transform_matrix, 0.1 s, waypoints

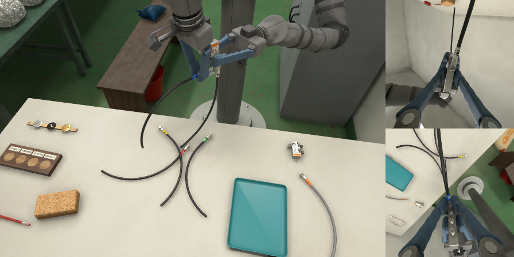R 662 -77 265, -13 10 -99, -65 -76 1, 10. L 628 -48 292, 76 -64 13, 65 76 -2, 16. Camera 1228 13 753, -61 -13 -78, -16 99 -4
right matrix: 0.751 -0.646 -0.133 0.662 -0.639 -0.763 0.100 -0.077 -0.166 0.010 -0.986 0.265; gripper: 0.010
left matrix: 0.089 0.647 0.757 0.628 -0.096 0.762 -0.640 -0.048 -0.991 -0.016 0.130 0.292; gripper: 0.016

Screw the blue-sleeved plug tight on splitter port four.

right matrix: 0.752 -0.646 -0.129 0.661 -0.637 -0.763 0.109 -0.076 -0.168 0.000 -0.986 0.266; gripper: 0.000
left matrix: 0.170 0.636 0.753 0.625 -0.005 0.765 -0.644 -0.051 -0.985 0.106 0.133 0.293; gripper: 0.000
